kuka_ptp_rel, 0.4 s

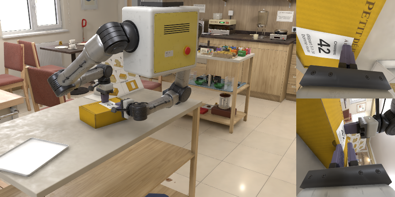R joints 17 15 -96 106 -70 -98 1, 292 15 98, 100 -4 -9, 9 -1 100, 13. L joints 51 18 -79 98 53 -92 -16, 431 10 94, 0 0 -100, 100 -4 0, 0. Torso joints 754. Base. Camera -955 973 665, 69 -65 -32, -68 -73 0

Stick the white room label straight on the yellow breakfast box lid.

R: PTP_REL {A1 -2.77, A2 -0.22, A3 2.63, A4 -3.15, A5 1.88, A6 3.22, A7 1.89}
L: PTP_REL {A1 -0.03, A2 -0.02, A3 -0.02, A4 -0.09, A5 -0.05, A6 0.08, A7 -0.05}
